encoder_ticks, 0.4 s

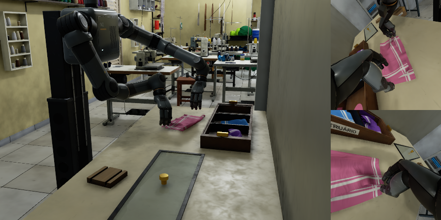R joints 22 -3 -72 79 -8 -115 127, 386 63 32, -4 -4 -100, 56 -83 1, 14, tips 17 32 123, 25 62 125, 6 63 125, -14 62 121. L joints 32 67 -50 91 109 -61 -78, 498 285 70, 0 1 -100, 2 100 1, 55, tips 17 -11 124, 27 -82 124, 6 -83 125, -16 -82 121. Torso joints 759. Base. Camera 792 -1399 501, -26 93 -26, 96 26 -1
2295,2009,1225,2949,1953,742,3491,14,17,32,123,25,62,125,6,63,125,-14,62,121,2410,2806,1480,3087,3285,1355,1156,55,17,-11,124,27,-82,124,6,-83,125,-16,-82,121,759,0,0,2048

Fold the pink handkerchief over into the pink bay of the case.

2257,2085,1262,3093,1881,755,3332,44,17,16,123,26,77,124,6,77,124,-15,77,121,2425,2799,1452,3116,3275,1360,1161,55,17,-11,124,27,-82,124,6,-83,125,-16,-83,121,759,0,0,2048
